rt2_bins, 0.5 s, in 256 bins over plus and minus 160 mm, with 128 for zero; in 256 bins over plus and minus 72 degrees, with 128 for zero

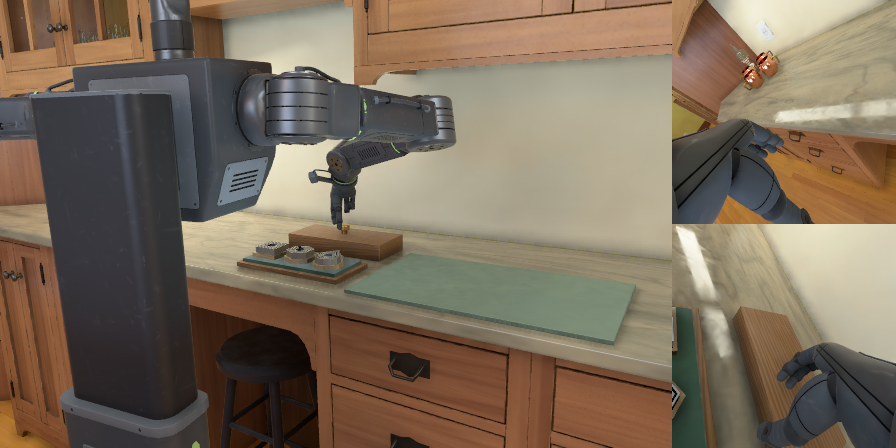R 577 -26 97, -1 -1 -100, 86 51 -1, 46, tips 13 10 105, 20 69 105, 5 68 105, -8 34 56, -18 33 50. L 269 541 200, 0 0 -100, -71 -70 0, 81, tips 13 10 103, 18 -89 104, 3 -90 105, -11 -90 102, -24 -88 86. Base. Camera -660 -617 403, 88 42 -22, 43 -90 -3

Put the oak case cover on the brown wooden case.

0 183 143 123 128 128 115 107 129 129 127 128 128 128 128 129 128 128 128 128 128 128 129 128 128 128 128 128 128 0 128 128 128 128 128 128 128 128 128 128 128 128 128 128 128 128 128 128
